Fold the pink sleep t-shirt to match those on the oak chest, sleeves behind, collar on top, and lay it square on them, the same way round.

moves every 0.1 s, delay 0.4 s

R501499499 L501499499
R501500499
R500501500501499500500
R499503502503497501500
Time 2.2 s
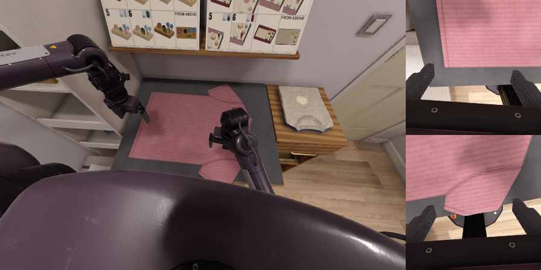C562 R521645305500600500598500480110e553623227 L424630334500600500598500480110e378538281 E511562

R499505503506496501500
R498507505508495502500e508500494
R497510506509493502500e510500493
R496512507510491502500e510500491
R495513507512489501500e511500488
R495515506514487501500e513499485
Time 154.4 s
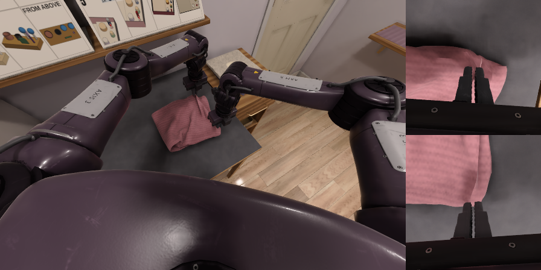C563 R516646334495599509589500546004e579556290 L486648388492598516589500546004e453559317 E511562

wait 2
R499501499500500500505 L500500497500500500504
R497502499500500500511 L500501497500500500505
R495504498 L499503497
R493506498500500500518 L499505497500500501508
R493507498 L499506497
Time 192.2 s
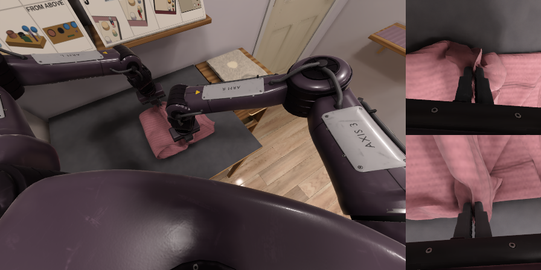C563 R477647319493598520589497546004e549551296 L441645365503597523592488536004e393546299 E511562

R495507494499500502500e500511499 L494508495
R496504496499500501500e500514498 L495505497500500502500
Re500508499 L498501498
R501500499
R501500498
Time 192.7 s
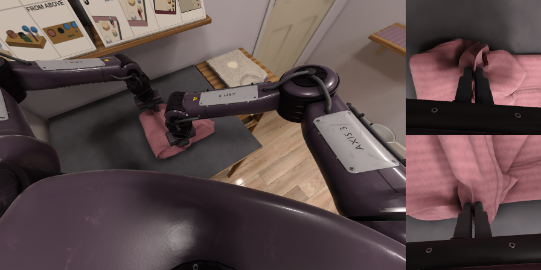C563 R472652316488598518589502546004e549556295 L436651362498598521593494536004e392549298 E511562

hold
hold
R501500499500500500514 L501500499500500500514
hold
hold
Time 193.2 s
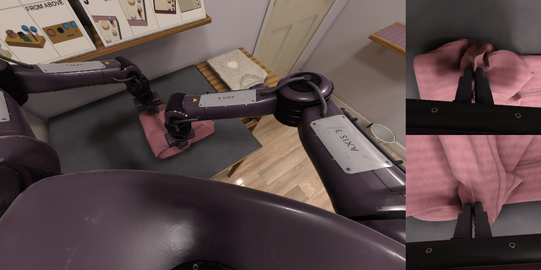C563 R472652315488598517589503546004e549558295 L435652361497598522593495536004e392549298 E511562

hold
hold
hold
R501498499500500500512 L500498499500500500512
L500497499
R500497499 L501496499
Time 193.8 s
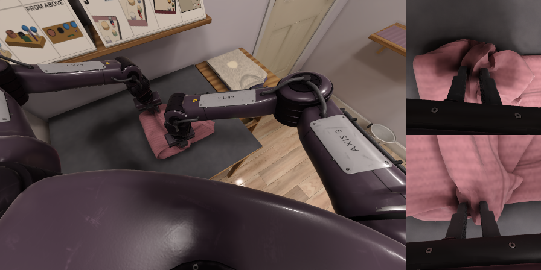C563 R472652315488598517589503546018e549558295 L435652361497598521593495536018e392549298 E511562

R500495498 L501495499
R501492498500500501504 L501492499500500500504
R501489499 L501488498
R501485500 L500485498
R501481499 L500482499
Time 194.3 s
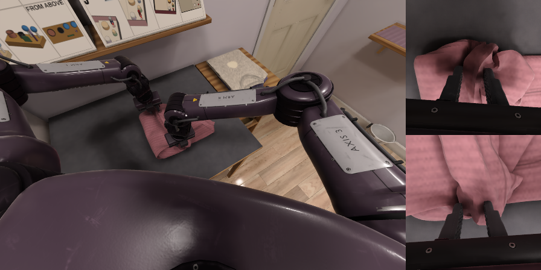C563 R472652315488598517589503546030e549557295 L435652361497598521593495536030e392549298 E511562

R500484498 L501484499
R501492499 L501491499
R501498499
hold
hold
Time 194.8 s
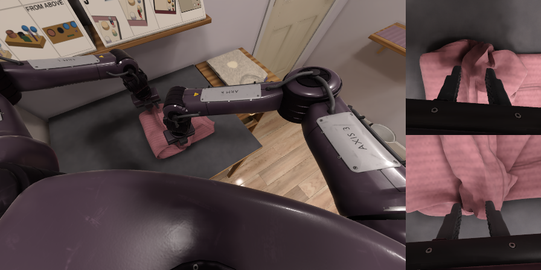C563 R472644315487598517589504546034e550554296 L435644361497598521593495536034e390546296 E511562

R501496499500500499503 L503496499
R501493499500500499505 L505493500500499500504
R502491500499500499500 L508490503500498501500
R504491501499500498500 L511490505500498501506
R505493503 L515493506500499501500
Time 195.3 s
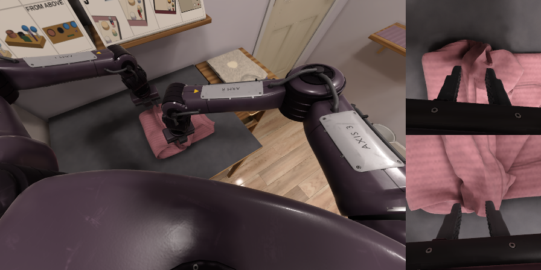C563 R472643315487598517589504546034e551554296 L435643361497598521593495536034e390546296 E511562

R505496503500500498500 L517497506499499502500
R507499504 L520499508499498502500
R509500505 L521499509499498502500
R509499504500500499500 L519498508500498502500e523499516
R507499503 L516498507500499501500e519498512
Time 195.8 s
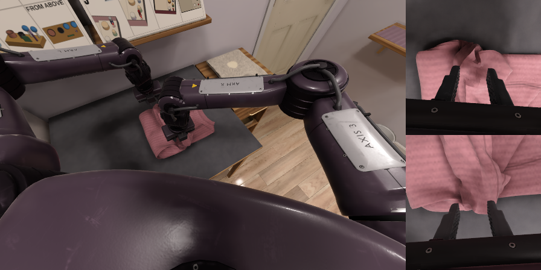C563 R473639317490598516589501546039e550551296 L440639364495598521592496539040e396545302 E511562

R504499501 L508499503
hold
hold
hold
R501504499 L501503498
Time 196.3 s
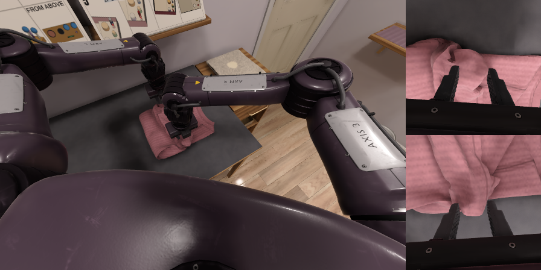C563 R476640319492599515589500546039e551551296 L450640369492598519591500541040e405545308 E511562

R502509499 L501508498500500501500
R502514500 L500514498
R502518501499500500500 L500517497
R501519500e494508499 L500518497
R501517499499500499500 L500517498
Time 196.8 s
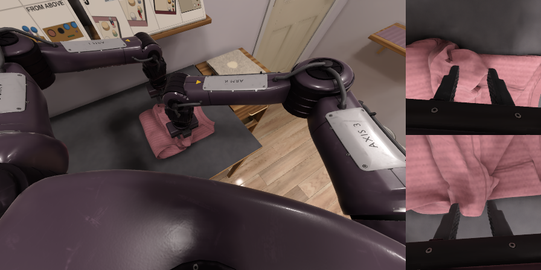C563 R477640319492599515589500546039e551551296 L450640369492598519591499541040e405545308 E511562

R501515499 L500515498
R501515498499500500500 L501514498e503515501
R501513499 L501513499e502515500
R501511499 L500512498
R501509499 L501510498
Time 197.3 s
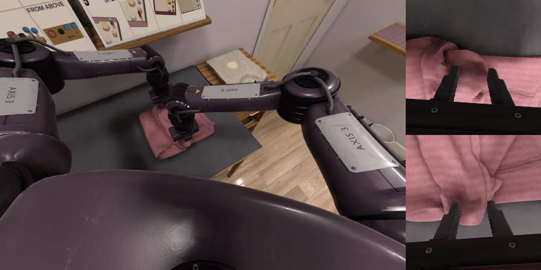C563 R477650320493599514589500546039e549556295 L449650368491598519591500541040e407550309 E511562

R501509499 L500509498
R501506499 L500506499
R501504499 L501504499
hold
hold
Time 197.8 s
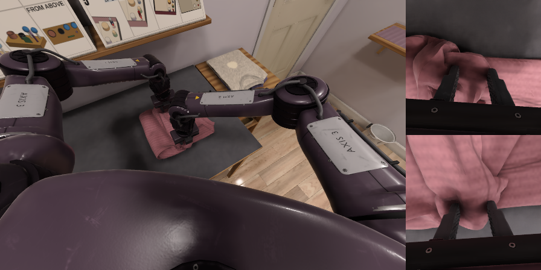C563 R477657320493599513589500546039e548560295 L449657368491598519591500541040e408555309 E511562

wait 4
L500500499
R501501498
L500501499
R501501499500500500497 L501501499500500500495
L501501499
R503500500500500499493 L502501499500500500493
R503501500 L503501500500500500494
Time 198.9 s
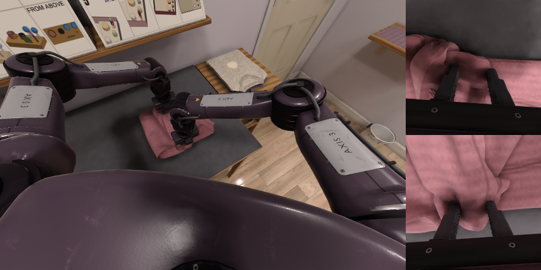C563 R477659320493599513589500546039e548561295 L449660368491598519591500541040e408556310 E511562

R503501500500500500494 L503500500500500500493
R503501500 L503500500
R504500500501500500496 L503501500501500500496
R504500500 L503501500
R503501500500500499496 L503501500500500500494
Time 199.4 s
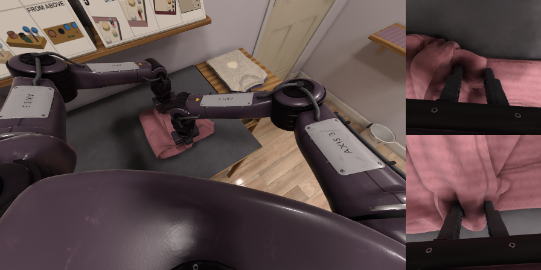C563 R477660320493599513589500546026e548561295 L450661369491598519591500541027e409557310 E511562

R503501500 L503501501
R503501500500500500494 L503500501500500500496
R503501501 L503500500
R503501500500500500497 L503501500501500500496
R503501500 L503501501
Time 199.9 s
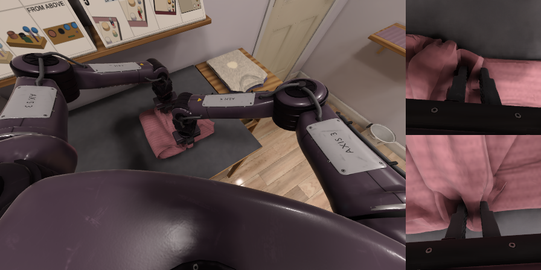C563 R479660321494599513589500546018e549561295 L451661369491598519591501541017e411557311 E511562

R503501500500500500496 L503501500500500500497
R503501500 L503501500
R503501500500500500497 L503501501500500500497
R503501500 L503501501
R503501500 L503501500
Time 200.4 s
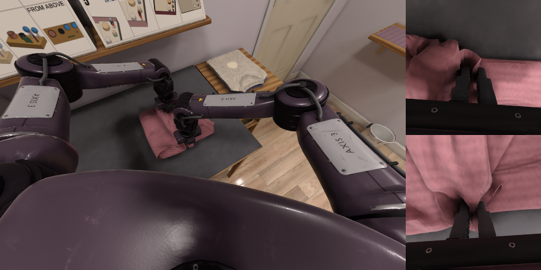C563 R480660321493599513589500546011e550562295 L452661370490598519591501541010e412558311 E511562

R503502500
L502501500
R502501500500500500504 L502502500500500499504
hold
L501501499
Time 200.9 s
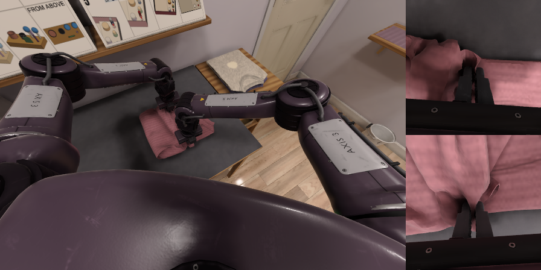C563 R481661322493599513589500546006e551562295 L453662370490598519591501541005e413558312 E511562

hold
hold
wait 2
R502500500 L501500500501500500500
R502499500 L502498500
R502496500 L502496500
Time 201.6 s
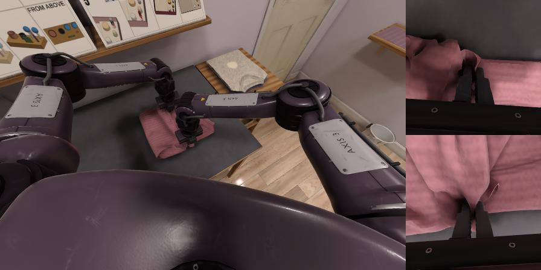C563 R481661322493599513589501546006e551562295 L453662370491598519591501542005e413558312 E511562

R502493500 L501493500501500500500
R502492500500500499500 L501491500
R501491499 L502489499501500500500
R501489500 L503488499501501500500
R504488501 L503488500
R507488502 L506488502
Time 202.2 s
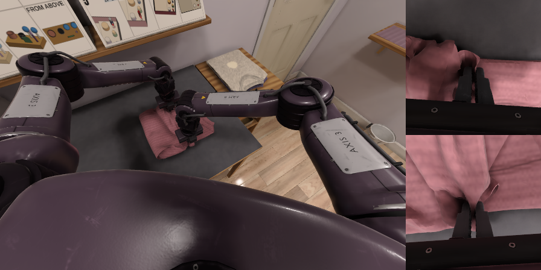C563 R481658322494599512589500546006e551560295 L453659370491598520591500541005e412557311 E511562

R509488503 L509487504500501500500
R512487504 L512486506
R513487504 L513487506500502500500
R512490504 L511489505
R509493502 L508492503
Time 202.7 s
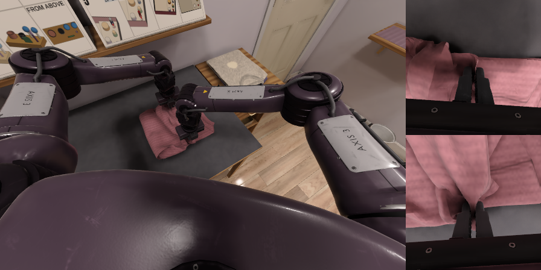C563 R483653323494599512589500546006e553558295 L455654372491597521591500540005e412555311 E511562

R505496501 L504495501
hold
R500499499
hold
hold
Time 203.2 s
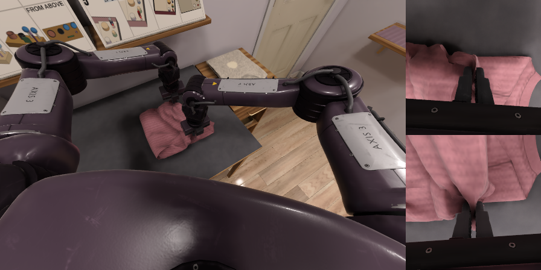C563 R489648326494599512589500546006e559554295 L460648375492597521592500539005e416553313 E511562

hold
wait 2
R505498500 L505497500501501501500
R509496503 L510496503
R513496505 L515495506502502501500
R515498505 L517496507502503501500
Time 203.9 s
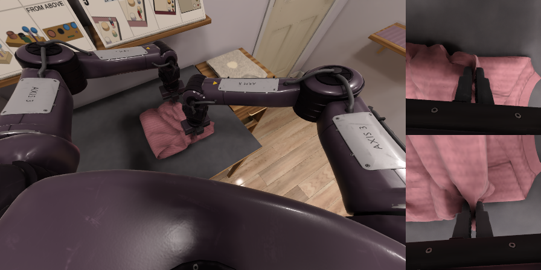C563 R488648326494599512589500546006e559554295 L460648375492597521592500539005e416553313 E511562

R515499505 L517498508502503501500
R515500506501500499500 L516500507502502500500
R513504505 L515504506501502499500
R512508505501500498500e501500500 L515507506501502498500
R511509504501500498500 L513507505501502498500
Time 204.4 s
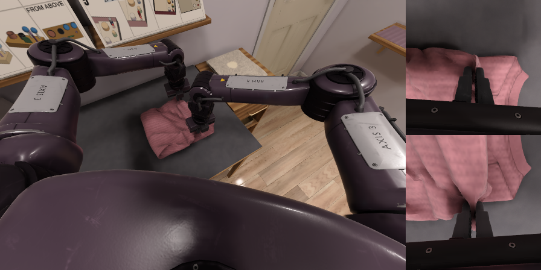C563 R495647329494599512589500546006e564553295 L468647378491597524594500535005e422553315 E511562

R508506502501500499500 L509506503
R505503500 L504503501
hold
hold
R500499499
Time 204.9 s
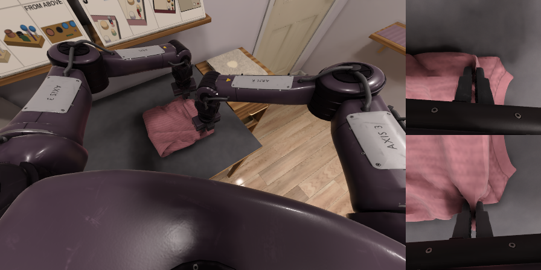C563 R500649331497599514589497546006e565552295 L474649382494596526595497532005e427555316 E511562

hold
hold
hold
L501499498
hold
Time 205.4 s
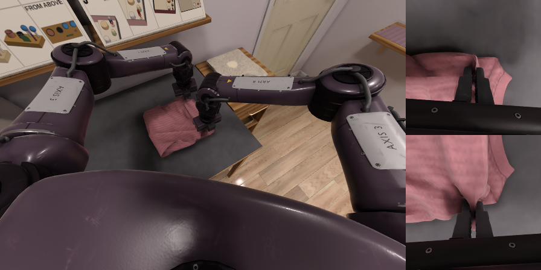C563 R501650332497599514589496546006e566553295 L475650382494596526595497532005e429556317 E511562

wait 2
R501507502499500498500 L502506500499499498500
R501515504498500497500 L502514501498497497500
R501518505497500497500e480508501 L502518501497496497500
R502516504497500497500 L503516500497495496500e512516498
R502512502498500497500 L503512499499495497500e509517498
R502508500499500497500 L501509497499497498500e506513498
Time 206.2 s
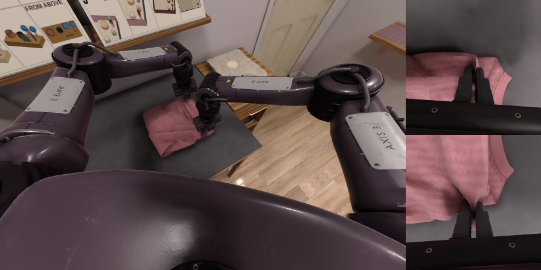C563 R501652333498599513589495546006e562555295 L475652383496597524594496533005e430558317 E511562

L501502498500498499500
R501501499
hold
L500500499
hold
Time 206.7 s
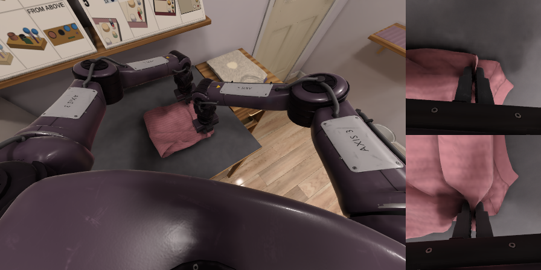C563 R501661335504600508588493546006e556559295 L476661383499598520591493540005e432565316 E511562

R502500499500500499510 L501499499500500500510
R503500499500501499505 L502499499501500499505
R504500500501501498514 L503499500501500498515
R506500501502500496500 L504499501501500497500
R506499501502500496518 L506498501502500496525
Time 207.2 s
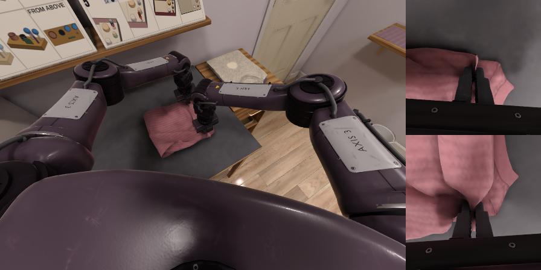C563 R501661335504600508588493546006e556559295 L476662383499598521591492541005e432565316 E511562

R507498501502501496500 L506498501502500496500
R507499501501501497529 L505499501501500498513
R505499501500500500500 L506499501500500500500
R506499501499500502513 L506499501499500502510
R506499502499500503500 L506499501499500502500
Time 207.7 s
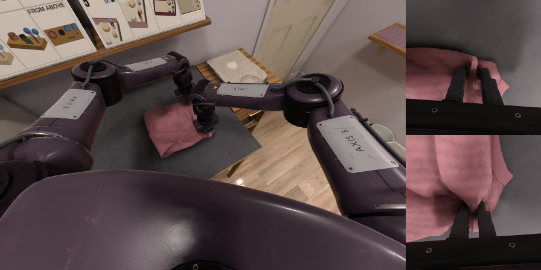C563 R503661335509599510588488545011e554558295 L478661384503597522590487541028e431566315 E511562

R505499502499500502505 L505499500499500502505
R505499501499500501500 L505499500500500502500
hold
R502499499500500501500 L501499499
hold
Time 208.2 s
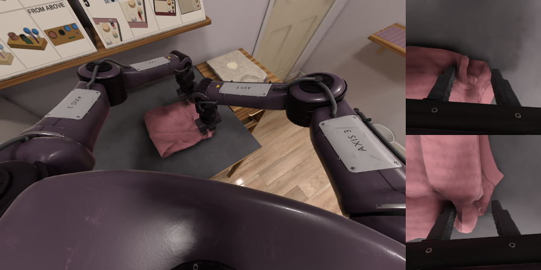C563 R506661337508599510589488545056e556558295 L481661385503598522590488541056e436566316 E511562

hold
hold
Le504507499
Le503514497
Le503516496
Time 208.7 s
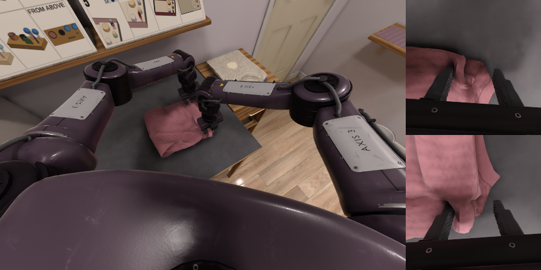C563 R507661337507599509589490545056e558558295 L482661386501598522591490541056e438566316 E511562

Le504515496
Le504516495
Le504515495
Le505515495
L501499499500500500500e506514495
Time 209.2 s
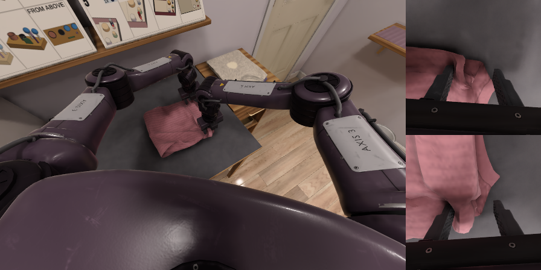C563 R507661337507599509589490545056e558558295 L482661386501598522591490541056e437570315 E511562

Le506514494
L501499498e506514494
Le506514493
Le506513493
Le506513493
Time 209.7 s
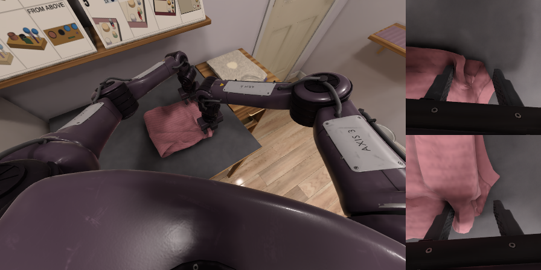C563 R507661337507599509589490545056e558558295 L482661386501598521591490541056e437578312 E511562

Le506514493
Le507514492
Le508513491
L501500498500500501500e508510493
R500501498499500503500 L501501498499500503500e510502499
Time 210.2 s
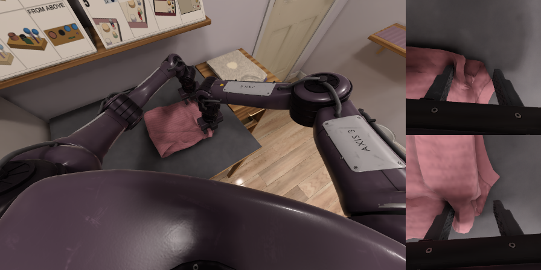C563 R507661337507599509589490545056e558558295 L482661386501598521591490541056e438587307 E511562

R500502499498500506500 L500501499498500505500
R501502499496499508500 L501501499497500507500
R501503499496499509500 L501501498496500509500
R500503499496500509500 L501501498496500510500
R501502499496500509500 L501501498496500509500
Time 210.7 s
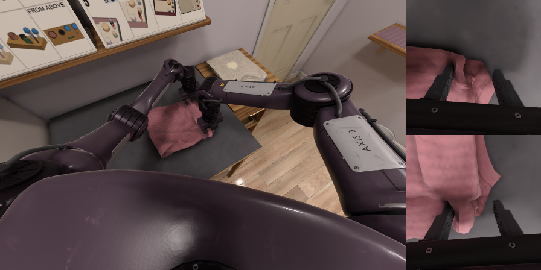C563 R507661337505600508589491545056e559558295 L482661386500598520591492541056e442593304 E511562

R500501499496500508500 L500501498497500507500
R500501498497500506500 L500500497498500506500
R500501499
L500499497500500501500
R500499499500500500500
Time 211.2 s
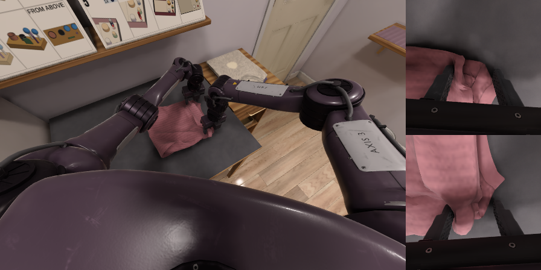C563 R507663338488599500588511546056e567561293 L482663386483598512591511541056e453584308 E511562

hold
hold
hold
hold
L499499496
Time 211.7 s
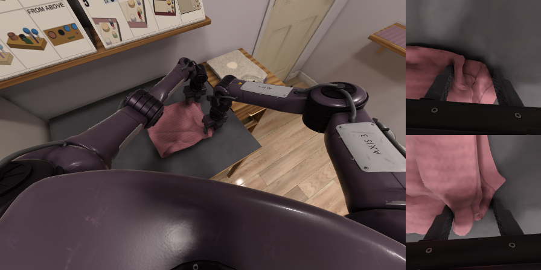C563 R507663337484599498588515545056e568562293 L482663386478597511590516541056e455583309 E511562

hold
hold
hold
R501500498
R501501498 L500500498
hold
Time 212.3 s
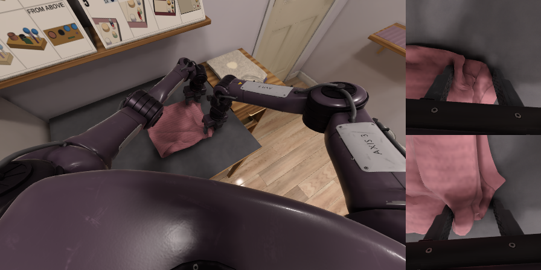C563 R507663338484599498588515545056e567562293 L482663386478597511590516541056e454583309 E511562

R500501499 L500500497
R500501499 L500501497
hold
R501501499 L500501497
L500502497
hold
